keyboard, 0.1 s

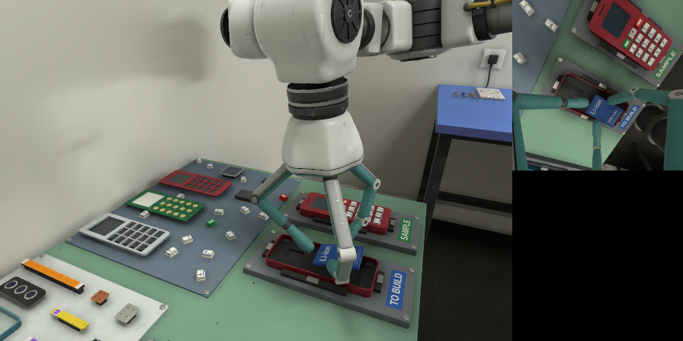R 90 296 337, 13 99 -2, 89 -13 -44, 38, tips 0 -23 166, 24 12 167, -24 12 167. Base. Camera 1105, 0 43 90, 100 1 0

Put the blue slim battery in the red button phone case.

> d1 f1 x15
